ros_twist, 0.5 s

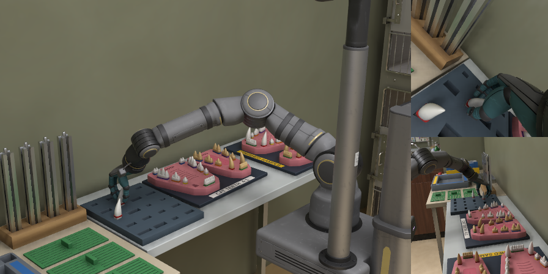R 551 338 845, 0 0 -100, 100 1 0, 25, tips 13 20 105, 18 56 106, 4 58 105. Base. Camera -744 1271 1605, 67 -66 -34, -70 -71 0

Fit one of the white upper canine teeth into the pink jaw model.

twist: {linear: {x: 0.001, y: 0.000, z: -0.004}, angular: {x: 0.00, y: 0.00, z: 0.00}}
gripper: {position: 0.007}
thumb: {thumb_x: 0.000, thumb_y: 0.011, thumb_z: 0.000}
index: {index_x: 0.000, index_y: -0.017, index_z: 0.000}
middle: {middle_x: 0.000, middle_y: -0.015, middle_z: 0.000}
cmd_vel: {linear: {x: 0.000, y: 0.000}, angular: {z: 0.000}}
